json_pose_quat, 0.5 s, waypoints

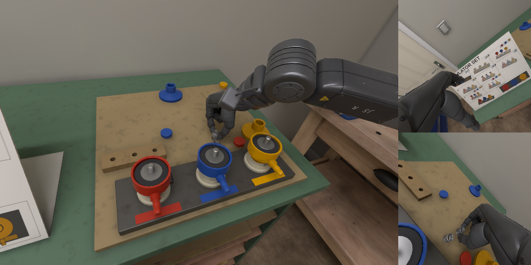R 494 -222 39, 0 0 -100, 96 28 0, 5, tips 15 31 124, 16 59 126, 6 44 70, -10 40 62, -21 39 57. L 329 401 333, 0 0 -100, -100 0 0, 96, tips 15 12 123, 21 -106 124, 4 -106 125, -13 -107 122, -28 -104 102. Base. Head -22 30. Camera 203 -33 345, 66 -32 -68, -36 -93 9
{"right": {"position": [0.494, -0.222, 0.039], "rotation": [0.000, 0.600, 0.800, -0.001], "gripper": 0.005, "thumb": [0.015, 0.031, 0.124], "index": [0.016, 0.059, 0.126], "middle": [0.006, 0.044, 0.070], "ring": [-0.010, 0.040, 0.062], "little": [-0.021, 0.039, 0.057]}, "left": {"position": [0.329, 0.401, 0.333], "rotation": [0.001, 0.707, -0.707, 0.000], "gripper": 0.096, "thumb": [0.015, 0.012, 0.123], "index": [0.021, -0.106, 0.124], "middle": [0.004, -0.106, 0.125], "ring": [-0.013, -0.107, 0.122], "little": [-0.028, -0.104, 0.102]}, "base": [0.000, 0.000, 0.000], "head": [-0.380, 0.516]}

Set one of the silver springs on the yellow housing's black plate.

{"right": {"position": [0.477, -0.230, 0.091], "rotation": [0.001, 0.602, 0.799, 0.000], "gripper": 0.000, "thumb": [0.016, 0.040, 0.122], "index": [0.017, 0.050, 0.123], "middle": [0.006, 0.044, 0.065], "ring": [-0.010, 0.040, 0.058], "little": [-0.021, 0.040, 0.053]}, "head": [-0.377, 0.516]}
